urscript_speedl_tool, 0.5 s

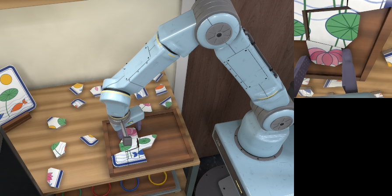R -88 757 552, 1 100 -1, -86 0 -51, 57. Base. Camera 1648, 0 73 69, 100 1 0

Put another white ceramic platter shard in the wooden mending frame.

speedl(in_tool([-0.043, -0.054, -0.037, 0.00, 0.00, 0.17]), a=5)
rq_move(54)
set_base([0.000, 0.000, 0.000])
